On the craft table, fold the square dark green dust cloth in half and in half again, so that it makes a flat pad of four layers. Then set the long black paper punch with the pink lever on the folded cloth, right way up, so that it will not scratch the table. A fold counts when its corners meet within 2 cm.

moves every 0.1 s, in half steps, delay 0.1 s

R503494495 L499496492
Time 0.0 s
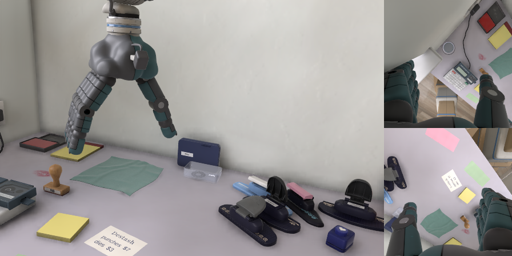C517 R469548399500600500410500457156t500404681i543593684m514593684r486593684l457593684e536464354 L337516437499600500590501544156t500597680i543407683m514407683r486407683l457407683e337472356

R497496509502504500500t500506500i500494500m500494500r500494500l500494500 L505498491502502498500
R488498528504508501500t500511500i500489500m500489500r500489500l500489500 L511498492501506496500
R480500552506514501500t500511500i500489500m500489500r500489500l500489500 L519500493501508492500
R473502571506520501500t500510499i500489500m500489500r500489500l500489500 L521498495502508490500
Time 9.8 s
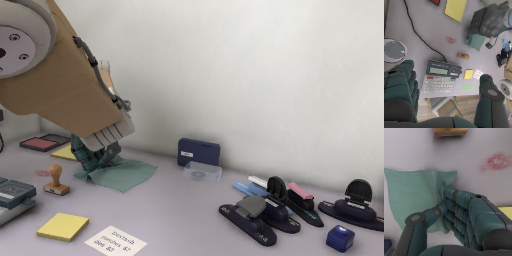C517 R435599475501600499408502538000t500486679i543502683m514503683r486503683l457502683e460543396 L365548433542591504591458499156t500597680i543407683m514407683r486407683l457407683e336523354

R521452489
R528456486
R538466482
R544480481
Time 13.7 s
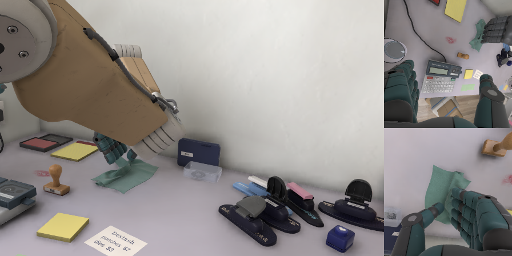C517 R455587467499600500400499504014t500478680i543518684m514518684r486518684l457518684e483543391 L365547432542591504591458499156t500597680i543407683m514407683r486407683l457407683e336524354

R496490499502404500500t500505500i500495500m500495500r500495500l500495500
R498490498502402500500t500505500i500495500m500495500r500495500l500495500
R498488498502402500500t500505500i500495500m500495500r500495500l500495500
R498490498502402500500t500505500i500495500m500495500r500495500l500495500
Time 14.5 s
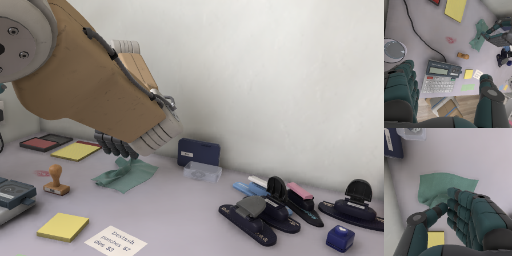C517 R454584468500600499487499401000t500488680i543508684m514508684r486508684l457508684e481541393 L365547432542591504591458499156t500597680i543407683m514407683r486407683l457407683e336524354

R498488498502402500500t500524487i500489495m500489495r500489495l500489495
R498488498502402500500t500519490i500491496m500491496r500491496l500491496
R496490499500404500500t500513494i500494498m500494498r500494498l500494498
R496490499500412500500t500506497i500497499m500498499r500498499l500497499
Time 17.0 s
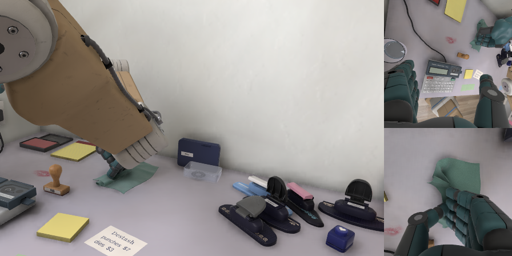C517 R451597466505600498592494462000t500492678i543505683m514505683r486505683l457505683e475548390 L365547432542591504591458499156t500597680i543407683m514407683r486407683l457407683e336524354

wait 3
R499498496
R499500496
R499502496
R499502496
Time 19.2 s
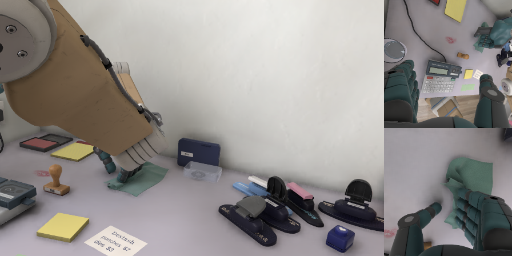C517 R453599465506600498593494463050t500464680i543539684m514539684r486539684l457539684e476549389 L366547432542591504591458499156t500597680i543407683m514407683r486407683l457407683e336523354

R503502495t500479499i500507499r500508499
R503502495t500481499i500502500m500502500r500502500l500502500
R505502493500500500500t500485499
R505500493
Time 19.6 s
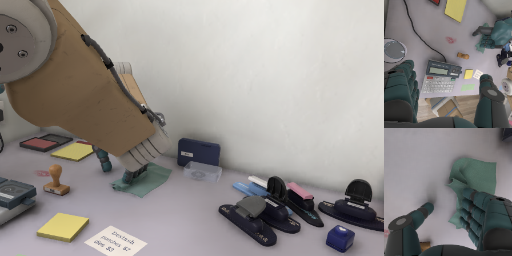C517 R454599465505600498593494463074t500447679i543546683m514546683r486546683l457546683e478549389 L365548432542591504591458499156t500597680i543407683m514407683r486407683l457407683e336523354

R507500493500500500500t500494500
R505500493t500497500
R505498493t500500501
R505498493t500503501
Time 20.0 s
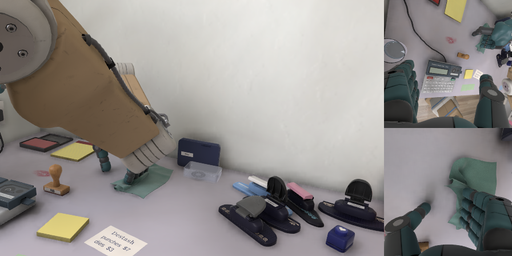C517 R455599465504600498593495463078t500442679i543546684m514546684r486546684l457546684e479549388 L365547432542591504591458499156t500597680i543407683m514407683r486407683l457407683e336523354

R507498493500500500500t500505501
R509498493t500507501
R509498493t500507501
R507498493t500507501
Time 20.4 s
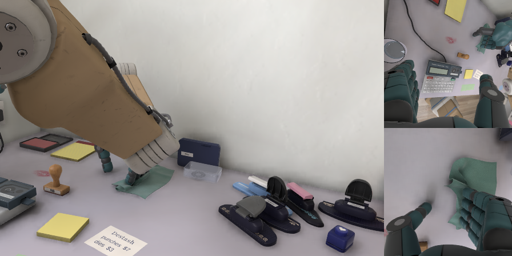C517 R456599464504600499593496463074t500446680i543546684m514546684r486546684l457546684e481549387 L365547432542591504591458499156t500597680i543407683m514407683r486407683l457407683e336523354

R507500493t500507500
R507500493t500507500
R509500493
R509500495t500505500
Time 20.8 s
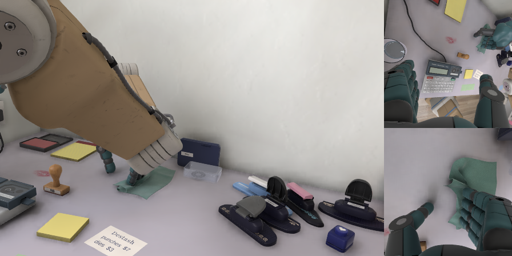C517 R457599464504600499593496463069t500451680i543546684m514546684r486546684l457546684e483549387 L365547432542591504591458499156t500597680i543407683m514407683r486407683l457407683e336523354

R509500495500502500500t500504500
R509500493
R507498493
R507498493
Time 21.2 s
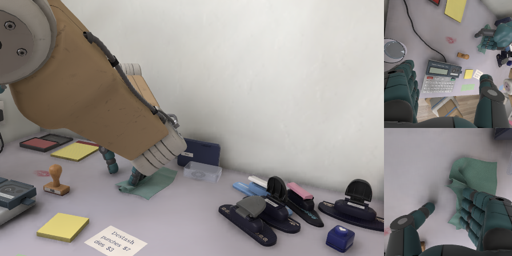C517 R459599463503600499593497462067t500453681i543546684m514546684r486546684l457546684e484549386 L365547432542591504591458499156t500597680i543407683m514407683r486407683l457407683e336523354

R507498493
R507498493t500501500
R507498493
hold
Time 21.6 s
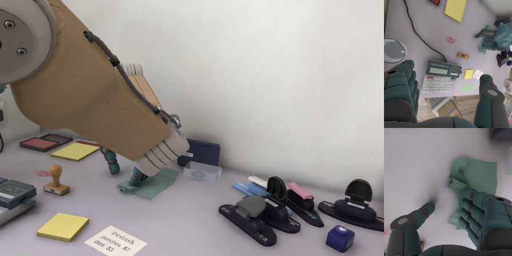C517 R460599463503600499593497462067t500453681i543546684m514546684r486546684l457546684e486549386 L365547432542591504591458499156t500597680i543407683m514407683r486407683l457407683e336523354

R503498495t500500499
hold
Rt500499500
hold
R501498496t500504500i500496500m500496500r500496500l500496500
R505494495500500500500t500505500i500495500m500495500r500495500l500495500
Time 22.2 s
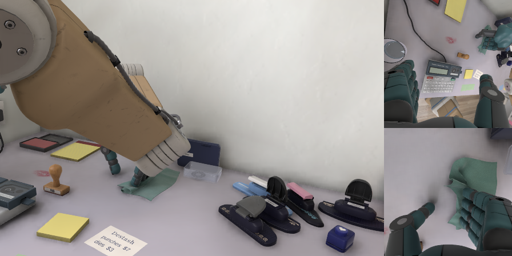C517 R460599462503600499593497462067t500452680i543545684m514545684r486545684l457545684e486549386 L365547432542591504591458499156t500597680i543407683m514407683r486407683l457407683e336523354

R507492495500500502500i500495500m500495500r500495500l500495500
R507490495501500504500t500505500i500495500m500495500r500495500l500495500
R505490493501500504500t500505500i500495500m500495500r500495500l500495500
R505492493503500504500t500505500i500495500m500495500r500495500l500495500
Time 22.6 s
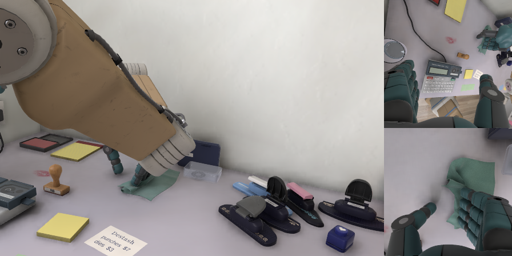C517 R462598462501600499593499463056t500458680i543539684m514539684r486539684l457539684e489548385 L365547432542591504591458499156t500597680i543407683m514407683r486407683l457407683e336523354

R505492495503500504500t500505500i500495500m500495500r500495500l500495500
R507492495503500504500t500505500i500495500m500495500r500495500l500495500
R505494493501500504500t500505500i500495500m500495500r500495500l500495500
R507496493t500505500i500495500m500495500r500495500l500495500
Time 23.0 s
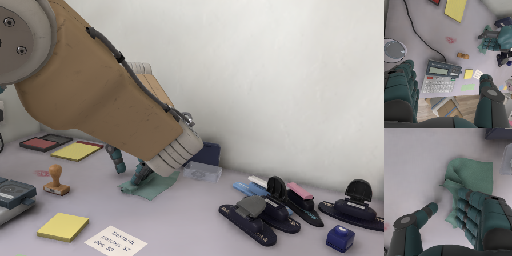C517 R463598461498600500593502463045t500462680i543533684m514533684r486533684l457533684e492547383 L365547432542591504591458499156t500597680i543407683m514407683r486407683l457407683e336523354

R505496495500500502500t500505500i500495500m500495500r500495500l500495500
R505496495502500502500t500505500i500495500m500495500r500495500l500495500
R505496495t500505500i500495500m500495500r500495500l500495500
R505496495t500505500i500495500m500495500r500495500l500495500
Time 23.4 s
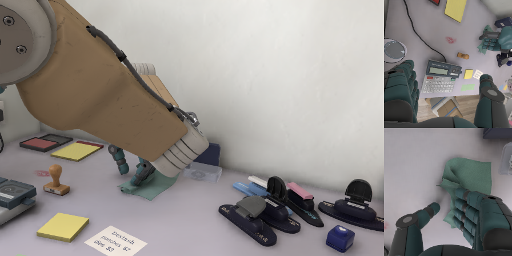C517 R465598461497600501593503463033t500468680i543527684m514527684r486527684l457527684e494547382 L365547432542591504591458499156t500597680i543407683m514407683r486407683l457407683e336523354

R505496495t500504500i500495500m500495500r500495500l500495500
R505496493t500504500i500495500m500495500r500495500l500495500
R505494493t500504500i500495500m500495500r500495500l500495500
R507494495t500504500i500495500m500495500r500495500l500495500
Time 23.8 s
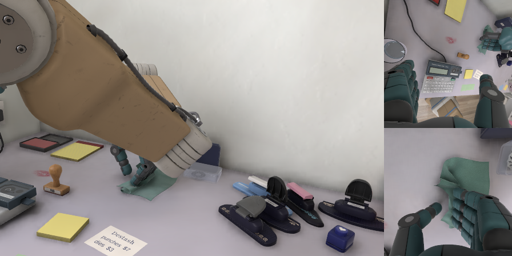C517 R466598460497600501593503463024t500472680i543522684m514522684r486522684l457522684e495547382 L365547432542591504591458499156t500597680i543407683m514407683r486407683l457407683e336523354

R507496495t500504500i500495500m500495500r500495500l500495500
R505496495t500504500i500495500m500495500r500495500l500495500
R505496495t500504500i500495500m500495500r500495500l500495500
R505496495t500504500i500495500m500495500r500495500l500495500
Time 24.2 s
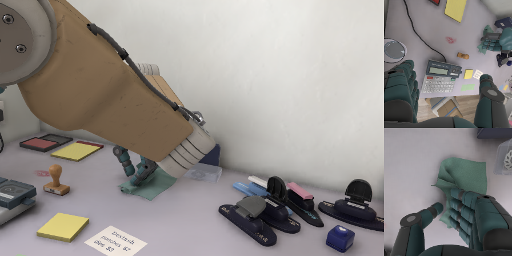C517 R467598460497600501593503463014t500476680i543516684m514516684r486516684l457516684e497546381 L365547432542591504591458499156t500597680i543407683m514407683r486407683l457407683e336523354

R505496495t500504500i500495500m500495500r500495500l500495500
R505496495t500504500i500495500m500495500r500495500l500495500
R505496493t500504500i500495500m500495500r500495500l500495500
R505496493t500504500i500495500m500495500r500495500l500495500
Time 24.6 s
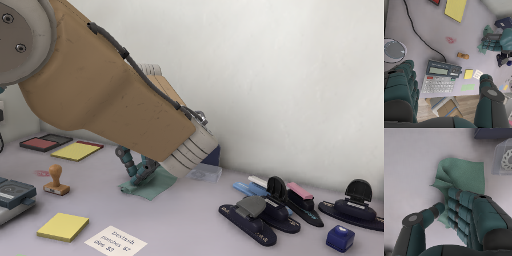C517 R468598459497600501593503463004t500480680i543510684m514510684r486510684l457510684e498546380 L365547432542591504591458499156t500597680i543407683m514407683r486407683l457407683e336523354

R505496495t500504501i500495500m500495500r500495500l500495500
R505494495t500504501i500495500m500495500r500495500l500495500
R505496495500500498500t500504500
R502498498496500488500t500505500
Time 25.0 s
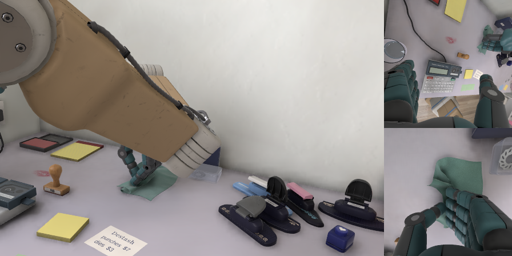C517 R470598459499600500593501463000t500484681i543504684m514504684r486504684l457504684e499546380 L365547432542591504591458499156t500597680i543407683m514407683r486407683l457407683e336523354

R496498499493500481500t500506500
R494498499490500477500
R494498499490500477500t500506500
R495498497493500479500t500507499
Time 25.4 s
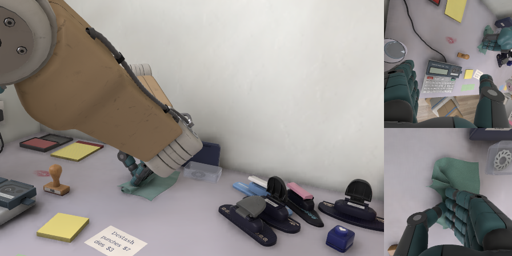C517 R469598459513599494592486463000t500487681i543504684m514504684r486504684l457504684e488548385 L365548432542591504591458499156t500597680i543407683m514407683r486407683l457407683e336523354

R497498496493500481500t500504498i500498499m500498499r500498499l500498499
Rt500514493i500494497m500493497r500493497l500494497
R499500496499500496500t500524487i500489495m500489495r500489495l500489495
Rt500529483i500487493m500487493r500487493l500487493
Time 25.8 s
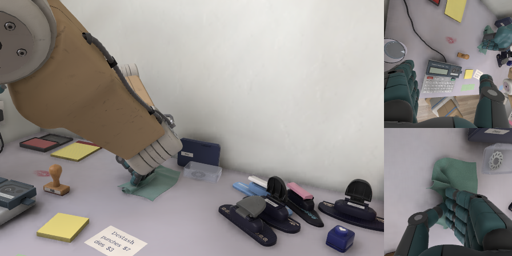C517 R469599459521597491590477464000t500489680i543504684m514504684r486504684l457504684e482549387 L365548432542591504591458499156t500597680i543407683m514407683r486407683l457407683e336524354

R499496496t500528484i500487494m500487494r500487494
Rl500488494
hold
R499498496
R501500496t500527485
R501502496
hold
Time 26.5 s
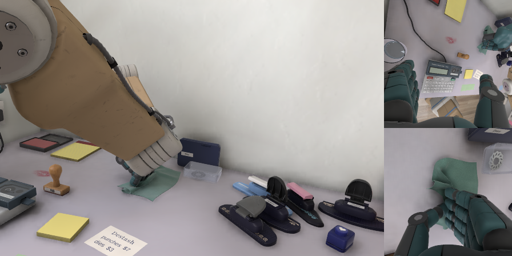C517 R469599459521597491590477464000t500490680i543503683m514503683r486503683l457503683e482549387 L365547432542591504591458499156t500597680i543407683m514407683r486407683l457407683e336523354

hold
hold
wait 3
R501484496503500504500
R503468495503502508500
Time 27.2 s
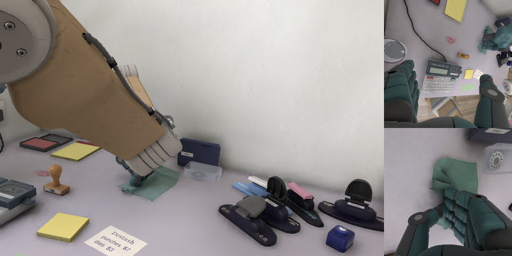C517 R469599459521597491590478464000t500490680i543503683m514503683r486503683l457503683e483549387 L365547432542591504591458499156t500597680i543407683m514407683r486407683l457407683e336523354

R511462492503502508500
R516470487
R511482490500500502500
R503490495500500502500
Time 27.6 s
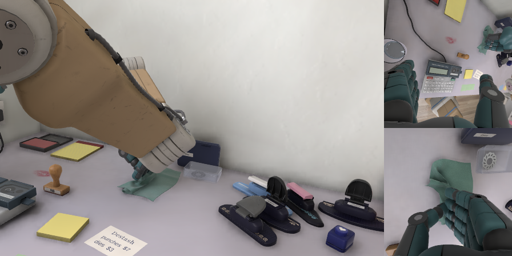C517 R472593458516598493591482463000t500490680i543503683m514503683r486503683l457503683e489546386 L365547432542591504591458499156t500597680i543407683m514407683r486407683l457407683e336524354

R500496498t500499501i500504500m500504500r500504500l500504500
hold
hold
Rt500509496i500497498m500497498r500497498l500497498
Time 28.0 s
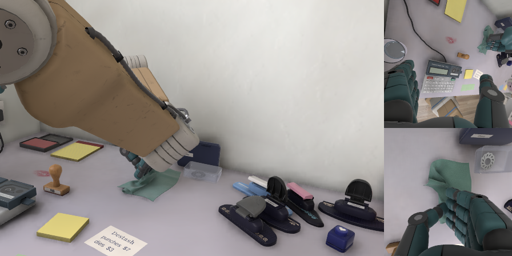C517 R472593458516598493591483463000t500489680i543507684m514507684r486507684l457507684e489546386 L365547432542591504591458499156t500597680i543407683m514407683r486407683l457407683e336523354

Rt500511495i500496498m500496498r500496498l500496498
Rt500509496i500497499m500497499r500497499l500497499
Rt500506497i500498499m500498499r500498499l500498499
Rt500502499i500499500m500499500r500499500l500499500
Rt500499500i500500501m500501500r500501500l500500501
Ri500499500l500499500
Ri500499500l500499500
Rt500501500
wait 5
Rt500502500m500499500r500499500
hold
hold
Rt500501500i500500499m500500499r500500499l500500499
R499496496
R499506496
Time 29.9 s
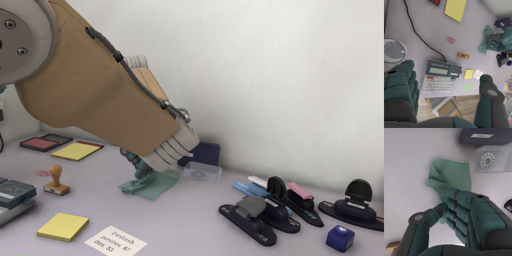C517 R472593458516598493591483463000t500490681i543507684m514507684r486507684l457507684e489546386 L365547432542591504591458499156t500597680i543407683m514407683r486407683l457407683e336523354

R499516494t500501499i500499500m500499500r500499500l500499500
R499520494
R499518494t500501499
R497510496t500505498i500493499m500493499r500493499l500493499
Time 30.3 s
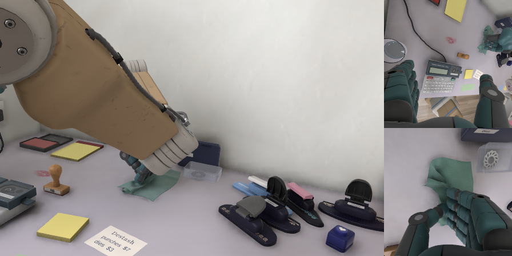C517 R471597457516598493591483463000t500490680i543507684m514507684r486507684l457507684e489548384 L365547432542591504591458499156t500597680i543407683m514407683r486407683l457407683e336523354

R499500496t500516493i500489497m500489497r500489497l500489497
Rt500525486i500486494m500486494r500486494l500486494
Rt500527485i500486494m500486494r500486494l500486494
hold
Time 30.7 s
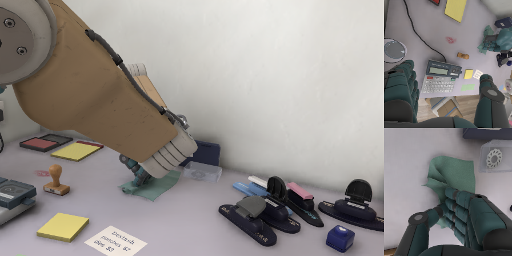C517 R471598457516598493591483463000t500490680i543503684m514503684r486503684l457503684e489549384 L365547432542591504591458499156t500597680i543407683m514407683r486407683l457407683e336523354

Rt500526485
R499498496
R499500496
R499502496
R500504498
hold
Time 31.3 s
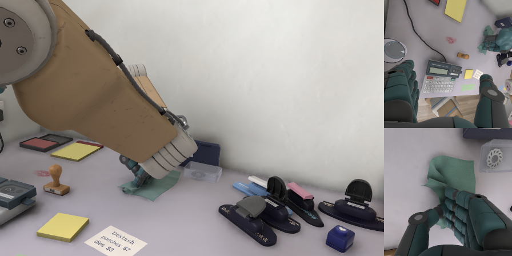C517 R472599457516598493591483463000t500491680i543503684m514503684r486503684l457503684e489549384 L365547432542591504591458499156t500597680i543407683m514407683r486407683l457407683e336523354

R499502496
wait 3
Rt500523487i500490495m500490495r500490495l500490495
R498500498t500510493i500500497m500500497r500500497l500500497
R498500498500500502500t500493499i500512499m500511499r500511499l500512499
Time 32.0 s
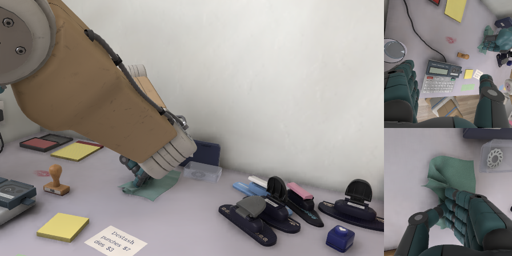C517 R471599457516598493591483463000t500491679i543504683m514504683r486504683l457504683e488549384 L365547432542591504591458499156t500597680i543407683m514407683r486407683l457407683e336523354

R497500496501500506500t500485501i500514500m500510500r500510500l500514500
R497498496503500508500t500483502i500517501m500511500r500511500l500514501
R497496496503500508500t500482503i500511501m500511501r500514501
R495498497503500508500t500484502i500506500m500506500r500508500
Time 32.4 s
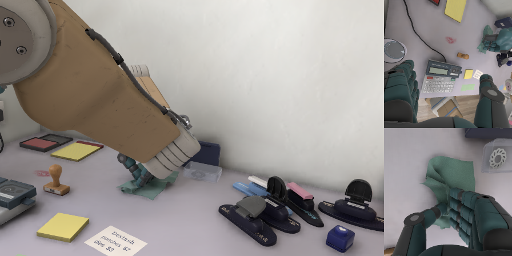C517 R471599457512599495592487463013t500480679i543519683m514519683r486519683l457519683e491548383 L365547432542591504591458499156t500597680i543407683m514407683r486407683l457407683e336523354

R496500499503500506500t500487502r500503500
R496502499503500504500t500490502
R496502499501500504500
R496502499501500504500
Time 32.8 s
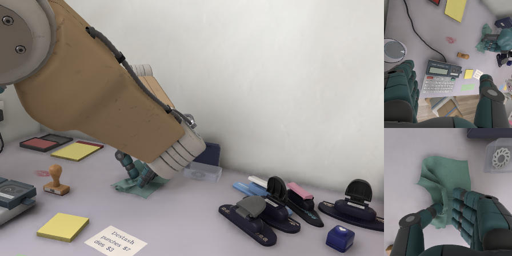C517 R470599458508600496592491462023t500472680i543521683m514521683r486521683l457521683e493548383 L365547432542591504591458499156t500597680i543407683m514407683r486407683l457407683e336523354

Rt500495502
R497502496t500496502
R497502496500500500500t500497502
Rt500498502
Rt500499501
Rt500499501
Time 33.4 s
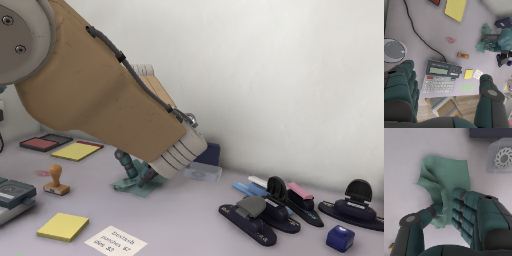C517 R469598458506600497593493463022t500473681i543521683m514521683r486521683l457521683e493548382 L365547432542591504591458499156t500597680i543407683m514407683r486407683l457407683e336523354

Rt500500501
hold
R501496494t500504500i500496500m500496500r500496500l500496500
R501480494t500506500
R499468496i500496500m500496500r500496500l500496500
R496464499t500506499i500496500m500496500r500496500l500496500
R494474499t500506499i500496500m500496500r500496500l500496500
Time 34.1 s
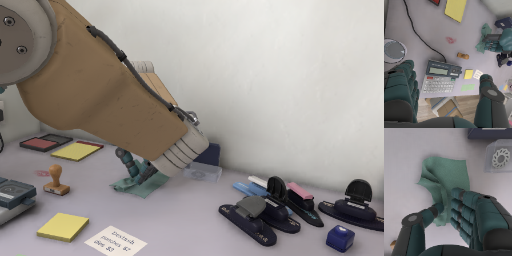C517 R469595458506600497592493463014t500478681i543517683m514517683r486517683l457517683e494546383 L366547433542591504591458499156t500597680i543407683m514407683r486407683l457407683e336523354

R492486499500500498500t500506499i500496500m500496500r500496500l500496500
R492494499499500496500t500505500i500496500m500496500r500496500l500496500
R492496501t500504500i500496500m500496500r500496500l500496500
R492496501500500498500t500504500i500496500m500496500r500496500l500496500
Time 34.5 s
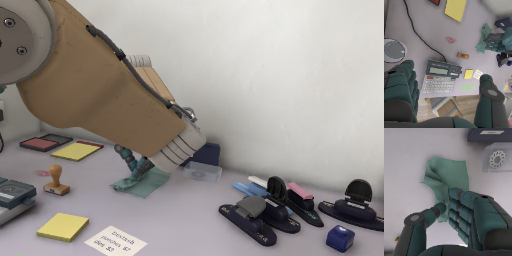C517 R468593458508600496592491463003t500483680i543513683m514513683r486513683l457513683e491546385 L365547432542591504591458499156t500597680i543407683m514407683r486407683l457407683e336524354

R490496500500500498500t500504500i500496500m500496500r500496500l500496500
R490496500499500496500t500504500i500496500m500496500r500496500l500496500
R492496499t500502500i500499500m500499500r500499500l500499500
R492496499500500498500t500510496i500496499m500496499r500496499l500496499
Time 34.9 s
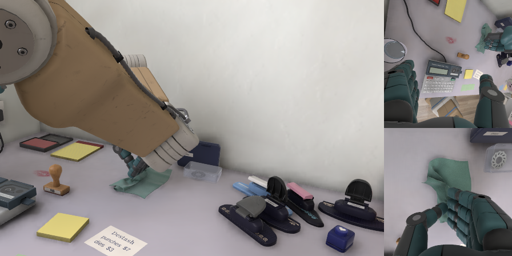C517 R466593459510599496592489463000t500487680i543508683m514508683r486508683l457508683e488547386 L365547432542591504591458499156t500597680i543407683m514407683r486407683l457407683e336523354

R492496501500502498500t500519491i500492497m500492497r500492497l500492497
R492496501t500526486i500488495m500488495r500488495l500488495
R496496499500500498500t500520489i500491496m500491496r500491496l500491496
Rt500515492i500494497m500494497r500494497l500494497
